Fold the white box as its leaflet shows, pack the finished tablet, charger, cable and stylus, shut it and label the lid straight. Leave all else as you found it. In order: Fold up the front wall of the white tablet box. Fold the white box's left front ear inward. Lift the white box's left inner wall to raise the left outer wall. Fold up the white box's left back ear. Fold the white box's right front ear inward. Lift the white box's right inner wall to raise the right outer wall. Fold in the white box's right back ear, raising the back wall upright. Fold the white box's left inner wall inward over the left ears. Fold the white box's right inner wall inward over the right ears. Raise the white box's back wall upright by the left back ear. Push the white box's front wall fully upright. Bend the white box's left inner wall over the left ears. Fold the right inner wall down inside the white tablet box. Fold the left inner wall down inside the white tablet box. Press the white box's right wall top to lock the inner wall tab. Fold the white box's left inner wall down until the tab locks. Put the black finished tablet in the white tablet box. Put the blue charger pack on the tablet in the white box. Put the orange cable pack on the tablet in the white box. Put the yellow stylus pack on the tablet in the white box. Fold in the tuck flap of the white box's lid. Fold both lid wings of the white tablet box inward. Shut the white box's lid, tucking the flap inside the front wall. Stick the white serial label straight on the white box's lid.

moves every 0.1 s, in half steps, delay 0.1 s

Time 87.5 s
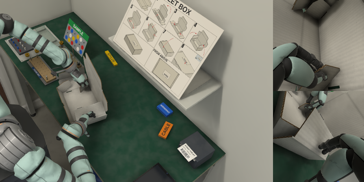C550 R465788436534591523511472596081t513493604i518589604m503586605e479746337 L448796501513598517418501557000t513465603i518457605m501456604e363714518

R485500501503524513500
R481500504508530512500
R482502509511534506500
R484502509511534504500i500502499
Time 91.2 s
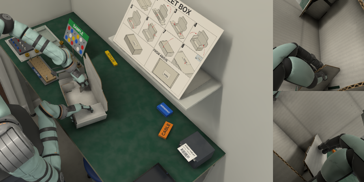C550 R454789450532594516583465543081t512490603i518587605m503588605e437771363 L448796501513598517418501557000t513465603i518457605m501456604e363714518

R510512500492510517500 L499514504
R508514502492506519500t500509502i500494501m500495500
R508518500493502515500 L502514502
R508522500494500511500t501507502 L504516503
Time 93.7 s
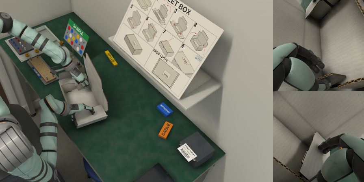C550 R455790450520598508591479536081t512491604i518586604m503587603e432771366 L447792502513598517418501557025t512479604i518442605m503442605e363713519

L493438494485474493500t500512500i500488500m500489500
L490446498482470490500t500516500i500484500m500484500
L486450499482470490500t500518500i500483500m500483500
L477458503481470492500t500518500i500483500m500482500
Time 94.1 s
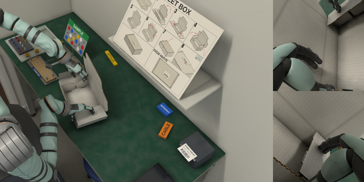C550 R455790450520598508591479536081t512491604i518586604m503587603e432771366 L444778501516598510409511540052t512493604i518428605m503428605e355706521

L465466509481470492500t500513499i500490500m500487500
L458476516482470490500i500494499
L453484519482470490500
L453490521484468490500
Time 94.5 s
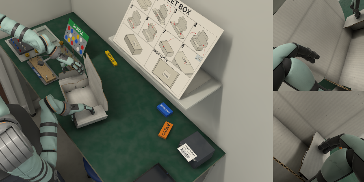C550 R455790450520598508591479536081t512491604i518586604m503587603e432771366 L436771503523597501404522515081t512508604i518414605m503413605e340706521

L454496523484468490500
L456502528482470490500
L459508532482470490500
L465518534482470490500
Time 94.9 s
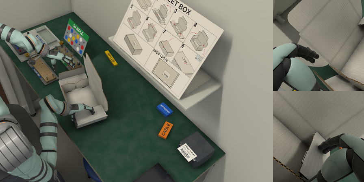C550 R455790450520598508591479536081t512491604i518586604m503587603e432771366 L425770508531595494405530489081t512508604i518413605m503413605e324708516

L471528533484470490500
L479550524487476493500
L487568512491482496500
L500564502
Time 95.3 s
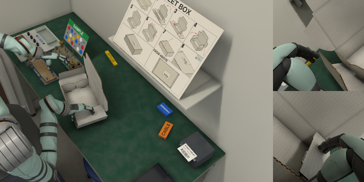C550 R455790450520598508591479536081t512491604i518586604m503587603e432771366 L419776514538592490411533469081t512508603i518413605m503413605e314717510

L505550497
L507528497
L506508499
hold
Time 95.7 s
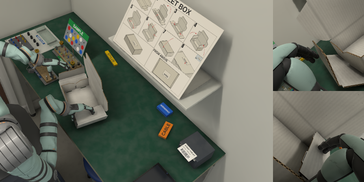C550 R455790450520598508591479536081t512491604i518586604m503587603e432771366 L418787514539592490413533464081t512508603i518413605m503413605e314727506

hold
L521496470506492499500
L534492442515482497500
L534492444516474499500
L530496453516472501500e518598414
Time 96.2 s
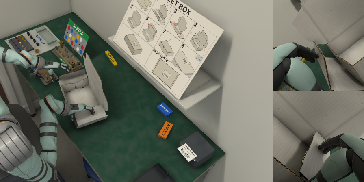C550 R455790450520598508591479536081t512491604i518586604m503587603e432771366 L421787508541591497415536461081t512508603i518413605m503413605e313738498

L527502457516470503500e528590412
L529506459513472505500e538578416
L528506473513490509500
L528506485512512513500
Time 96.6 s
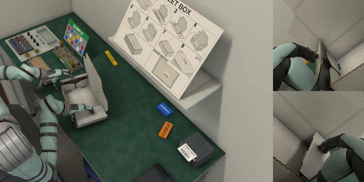C550 R455790450520598508591479536081t512491604i518586604m503587603e432771366 L426786499538591516425540447081t512508603i518413605m503413605e319758480

L528510492506526509500
L526510495501530506500
L516508501496512507500i500501500
L509508506494492511500i500502500
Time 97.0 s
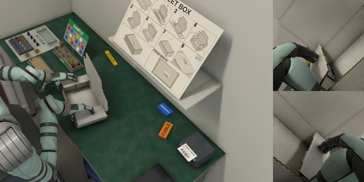C550 R455790450520598508591479536081t512491604i518586604m503587603e432771366 L431788496534593516416538461081t512508603i518413605m503413605e324756486

L509508508491484513500i500503501
L509508508493484515500i500503501
L507512506490490518500i500504501
L507514506490496518500t501500501i500504501
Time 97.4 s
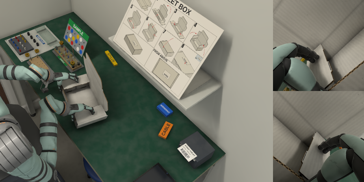C550 R455790450520598508591479536081t512491604i518586604m504587603e432771366 L432790497525596514417529452081t512509603i517416605m503412605e328758485

L507518506493498515500i500499500
L507520506494500511500m500503502
L505522505i500499499m500505502
Lm500507503
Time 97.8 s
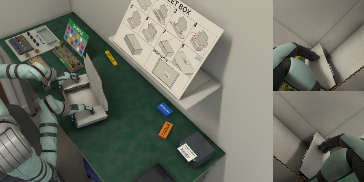C550 R455790450520598508591479536081t513492604i518587604m504588603e432771366 L432790497518598511416521450081t513509604i517416605m503408603e332758487

Li501500500m500509503
Li501502501
Lt500498500i500503501m500511503
Li500505501m500512503
Lm500513504
Li500507502m500513504
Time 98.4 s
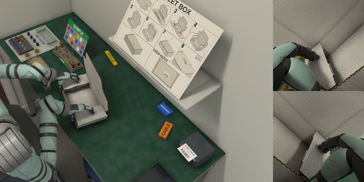C550 R455790450520598508591479536081t513492604i518587604m504588603e432771366 L432790497519598511416522450081t513509603i518417605m504408604e332758487

Lm500514504
Li500508502m500515503
Lt499498500m500515503
Lm500516502
R506516499495498505500i499497501 Lt499497500m500517502
R500502498494490501500t500501500i499499501m500498503 Lt500495500
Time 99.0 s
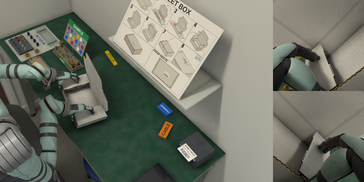C550 R455790450520598508591479536081t513492604i518587604m504588603e432771366 L432790497519597512416522450081t513509603i518418606m504409605e332758487

R498490500489486504500t500499500i499500501m500499503e511498498 Lt500495501m499518502
R502484500485486515500t500498499i500501500m500501501 Lt500494501
R508480502482488527500t500499500i500499500m499500500 Lm500518502
R510482502481490531500m500500499e496494530 Lm500518502
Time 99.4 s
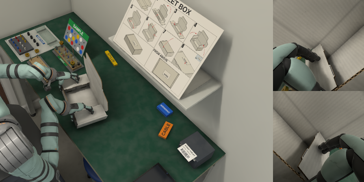C550 R454788449516599503588484545081t513492604i517588605m504588605e433770367 L433790497519597512416522450081t513510602i517420606m503410605e331758487

R509484504483486525500t500501501i500498501m500498500e513494525 Lm500519502
R512490502489474512500e529496506 Li500505501
R514496501495468505500e546496487 Lm500520502
R515500497496466501500t500508502i500497501m500497501e564490478
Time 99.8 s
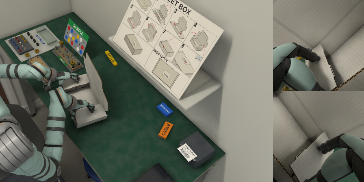C550 R455785449500600493582504557081t513492604i517585606m503586605e436769371 L433790497519597512416522451081t513509603i517419606m503410605e331758487

R515500497496464501500t500518503i500490502m500493500e574484477 Lm500521501
R515500497496464501500t501530502i500482502m500489500e574482478
R513500497496466501500t501527501i500483502m500490500e562482478 Li500504500m500522501
R513500495496466501500t501525496i500483499m500491499 Li501504500
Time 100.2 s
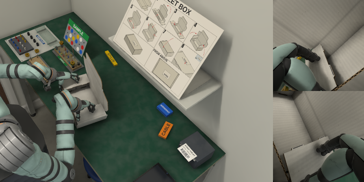C550 R458784448502600490566506575064t513503607i517579607m503581606e451766366 L433790497519597512416522451081t513509603i517419606m503410605e331758487

R513502497498466500500t501512496i500491498m500493499 Lm500523501
R513502499500466498500t499487498i501501497m500493500
R512502500503466496500t499489500i501497498m500488501 Li500505501
R512502500505466495500t499486500i501503498m500496500 Lm500524501
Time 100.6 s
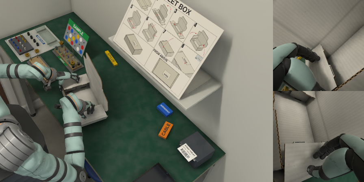C550 R460784447506599490542506591025t514527604i517561606m503569605e461762361 L433790497519597512416522451081t513509603i517419606m503410605e331758487

R512502500507468495500i501503499 Li501506501
R510506500511472496500t500489500i500512499m500508500 Li501507502
R508508500517480495500t500486500i500519500m500513500 Lm501525501
R504510499527490495500i500519499
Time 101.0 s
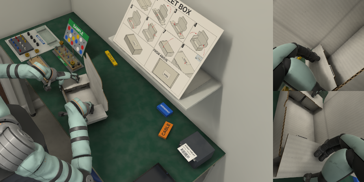C550 R462785446512599498519499598040t513513604i518565604m503566605e468758354 L433790497519597512416522451081t513509603i517420606m503410605e331758487

R502512500534496495500i500515499
R502512500534498495500 Li500506500
R502512500534498495500i500503500 Li500505500m500524501
R502514500536498493500i499499501 Li500504500
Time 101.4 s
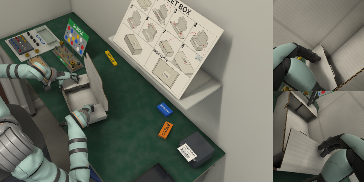C550 R463787446516596522513476596066t513502604i518585603m503577605e465759343 L433789497519597512416523451080t513509603i518420607m504413605e331758487

R500512502532494494500t500498500i500496501m500502500
R493508513521486496500i500494501m500503500 Lm499523501
R489502524513484495500i500495501 Lt500495501
R490500531503492495500i500496501 Li500505501m500523502
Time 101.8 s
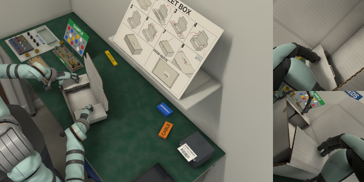C550 R463789447518589542508456590068t513500604i518583604m503578605e461760335 L433789497519597512416523451080t513509603i518420606m504413605e331758487

R490498531495500493500i500497501m500500501 Li500505501
R490500531490502488500m500499500
R490500527488502487500m500499500 Lm500522502
hold
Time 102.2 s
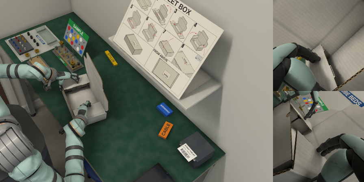C550 R460789453523587543500456590068t513499604i518578605m503580605e460762341 L433789497519597512416523451080t512509603i518421606m504413605e331758487

R501500506i500501500
R503500505500500500500
Rt501502501
hold
R501500504 Lm499522502
hold
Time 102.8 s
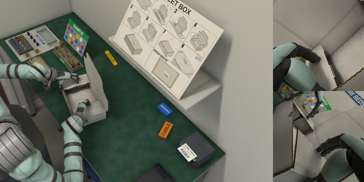C550 R459789455526588541499458591068t513498605i518579605m503579605e460763344 L433789497519597512416523451080t512509603i517421606m504413605e331758487

Rt500507501i500496501m500497500 Lt501495500
Rt501514501i500491501m500495500
Rt501522500i500487501m500493500 Lm500521502
Rt501519500
Rt502515500i500495500
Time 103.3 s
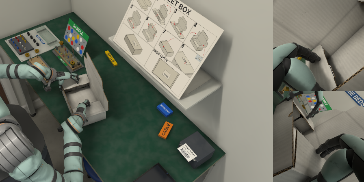C550 R459789454526588540499458591059t512502605i518573606m503574605e460763344 L433789497519597512416523451079t512509603i517421606m503413605e331758487

Rt502508500i500501499m500501500
Rt502505500i500504499m500502500
Rt501503500i500505499m500503500 Lt502496501
Rt501502500
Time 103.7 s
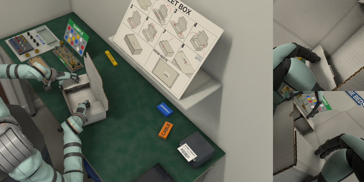C550 R459789454526588540499458591056t511503605i517570606m503573605e460763344 L433789497519597513416523451079t512508603i517420606m503413605e331758487

Rt501502500i500503500m500502500
Rt502501500i500503500m500502500
hold
Rt501501500i500502500 Lt502495501
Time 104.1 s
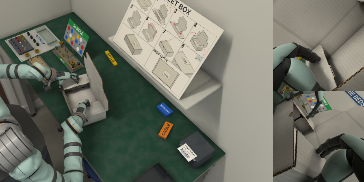C550 R459789455526588541499458591062t511501604i517575606m503575605e460763344 L433789497519597512416523451079t513509603i517421606m503413605e331758487

hold
Rt501501500
Rm500501500
Ri500501500
